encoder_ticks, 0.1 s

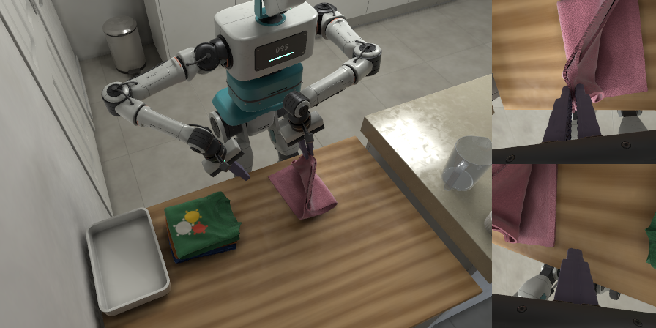R joints 43 87 -53 124 -75 62 37, 361 -260 885, 11 50 -86, -9 -86 -50, 0. L joints 96 -7 -93 77 -86 102 78, 414 -45 934, 3 26 -96, -9 -96 -26, 8. Torso joints 337. Base. Camera 1084 -624 1952, -56 28 -78, 48 88 -2
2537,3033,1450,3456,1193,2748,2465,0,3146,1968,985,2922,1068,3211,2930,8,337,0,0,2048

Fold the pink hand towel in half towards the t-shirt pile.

2538,3034,1451,3456,1194,2749,2465,0,3163,1957,949,2915,1088,3211,2929,5,336,0,0,2048
